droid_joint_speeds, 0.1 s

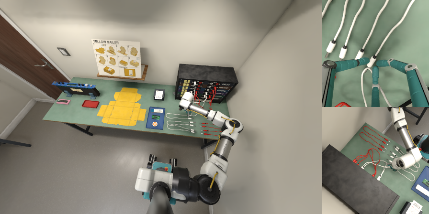R joints 89 34 -101 97 77 -89 61, 623 -198 859, 4 -24 -97, 100 7 2, 13, tips 0 -22 199, 7 5 200, -7 5 200. Torso joints 351. Base. Camera 77 4 1861, 50 8 -86, 16 -99 0

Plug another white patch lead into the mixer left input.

[-0.09, -0.07, -0.07, -0.06, -0.07, 0.10, 0.05, 0.92, 0.000, 0.000, 0.000, 0.000, 0.000, 0.000, 0.000, 0.000, 0.000, 0.007, 0.000, 0.000, 0.00]
